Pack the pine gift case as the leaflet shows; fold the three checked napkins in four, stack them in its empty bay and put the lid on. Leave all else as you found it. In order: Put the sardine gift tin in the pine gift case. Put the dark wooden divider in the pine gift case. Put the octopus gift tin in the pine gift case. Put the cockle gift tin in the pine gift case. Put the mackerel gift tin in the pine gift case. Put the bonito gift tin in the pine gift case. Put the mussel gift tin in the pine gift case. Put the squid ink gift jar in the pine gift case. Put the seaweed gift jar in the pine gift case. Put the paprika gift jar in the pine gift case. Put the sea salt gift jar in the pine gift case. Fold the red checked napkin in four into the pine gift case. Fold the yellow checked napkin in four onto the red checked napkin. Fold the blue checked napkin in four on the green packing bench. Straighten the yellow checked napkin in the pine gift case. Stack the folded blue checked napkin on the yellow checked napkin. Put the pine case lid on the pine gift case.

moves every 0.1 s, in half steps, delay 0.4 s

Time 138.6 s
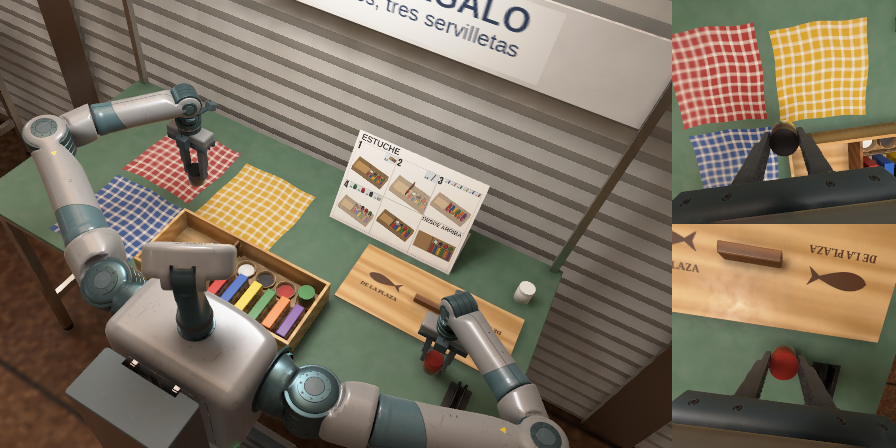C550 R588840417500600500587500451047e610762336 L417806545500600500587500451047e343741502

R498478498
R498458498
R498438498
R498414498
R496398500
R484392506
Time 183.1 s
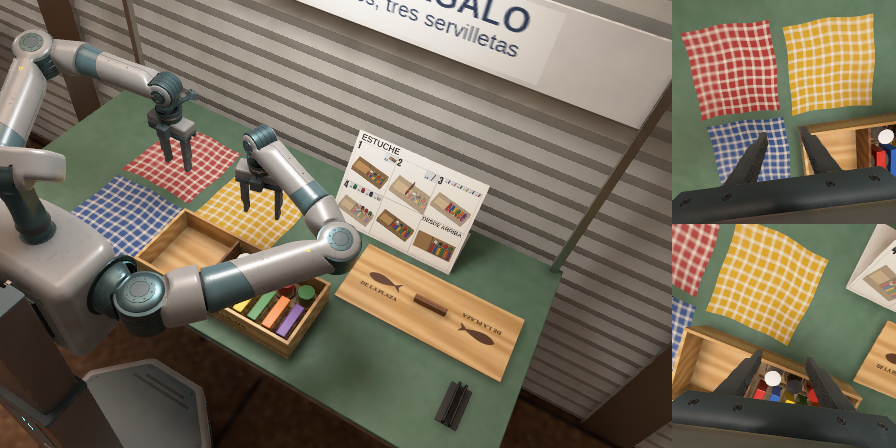C550 R468806511500600500597500475080e516755443 L405799546500600500587500451060e322724564

R520498486 L520500486 B500510500
R518498486 L518500486 B500510500
R516498488 L518498486 B500509500
R516498488 L518498488 B500508500
R516498488 L516498488 B500508500
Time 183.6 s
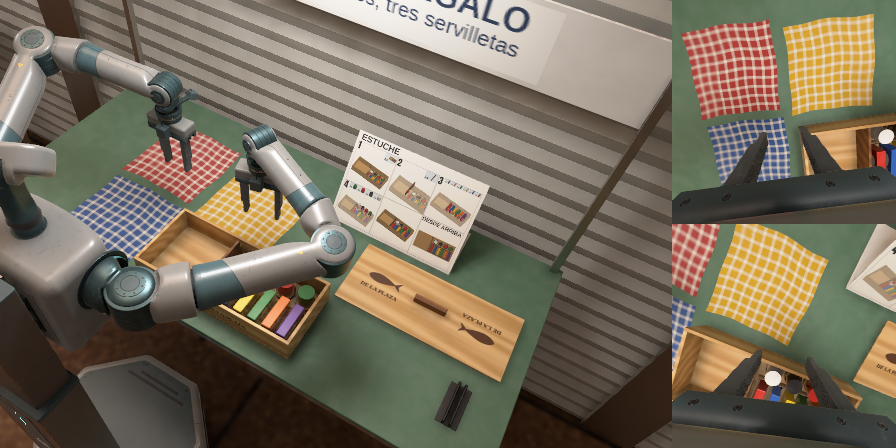C550 R468806511500600500597500475080e513755440 L405799546500600500587500451060e322723566

R516498488 L514498488 B500508499
R512498490 L512498490 B500507499
R510498492 L510498492 B500506500
R510498492 L510498492 B500505500
R510498492 L510498492 B500505500
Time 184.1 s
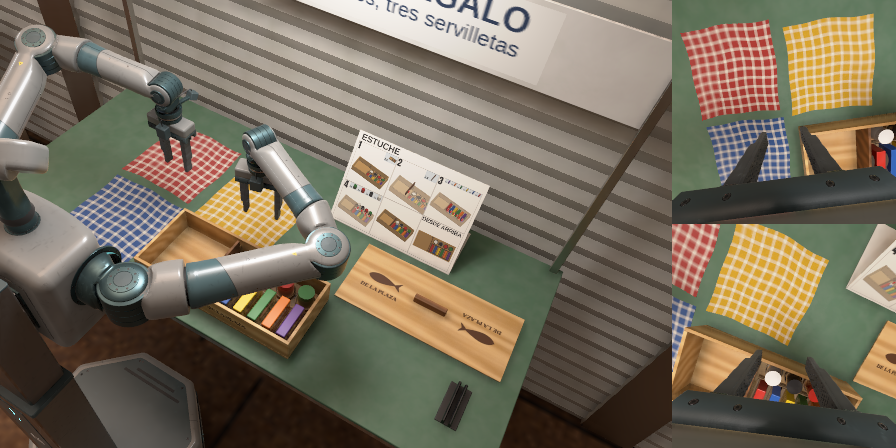C550 R468806511500600500597500475080e510756439 L405799546500600500587500451060e323723567

R508498492 L508498492 B500505500
R506498494 L506498494 B500504500
R504496496 L504498494 B500503500
R504498496 B500502500
L502498496 B500502500
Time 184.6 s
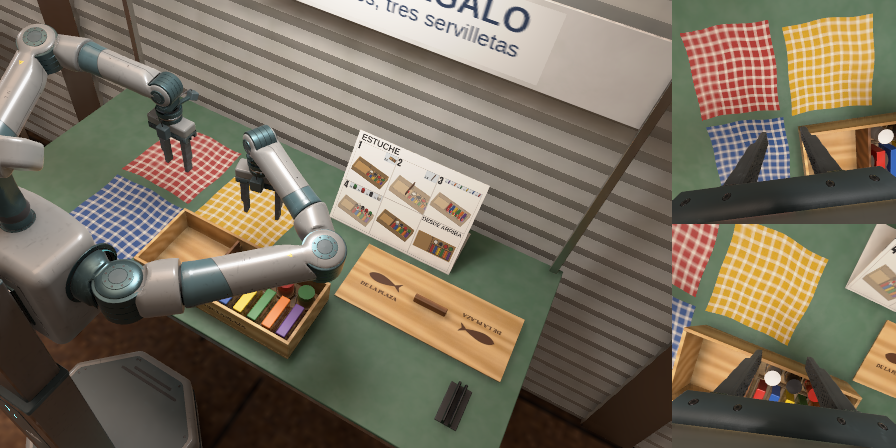C550 R469806510500600500597500475080e508756437 L405799546500600500587500451060e323723568

R500498496 L500500498
L500500498 B500501500
R498496498
L498498498
hold
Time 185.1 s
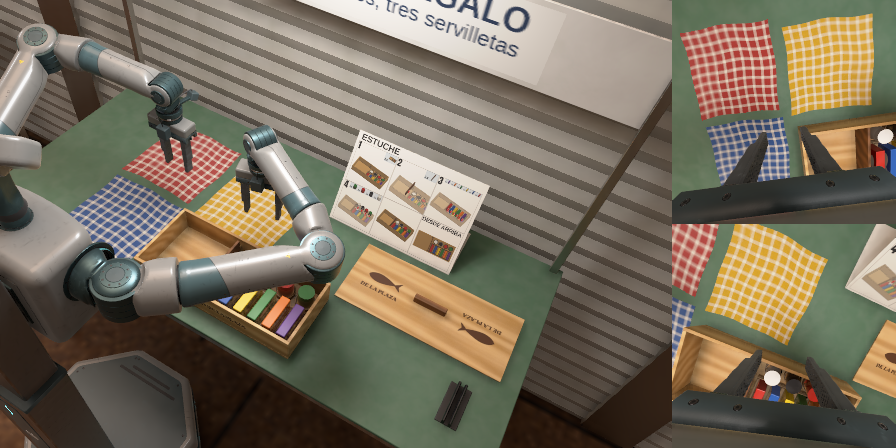C550 R469806510500600500597500475080e507756437 L405799546500600500587500451060e323723568

hold
E495500
E474498
E443496
E413494
E398493
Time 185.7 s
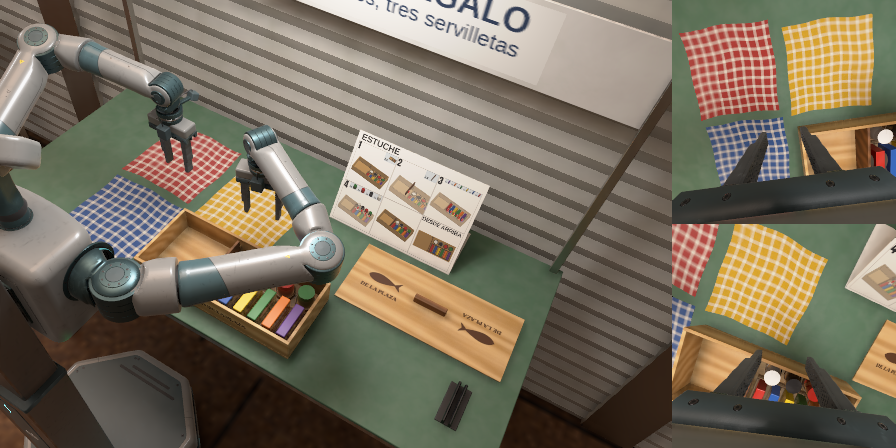C550 R469806510500600500597500475080e507756437 L405799546500600500587500451060e324723568

E406494
E434496
hold
hold
hold
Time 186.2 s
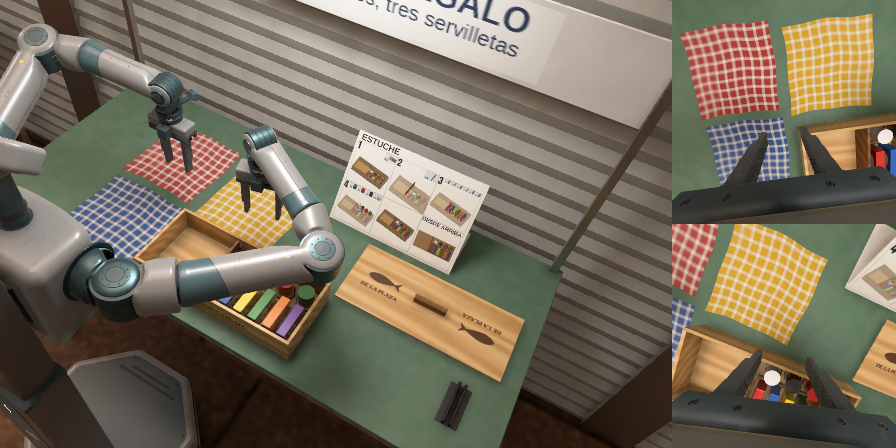C550 R469806510500600500597500475080e507756437 L405799546500600500587500451060e324723568

hold
hold
hold
R498500501500496500500 L500502500500504500520
R500502504500492500500 L502504503500508500500
R503506510500486500500 L507510508500516500500
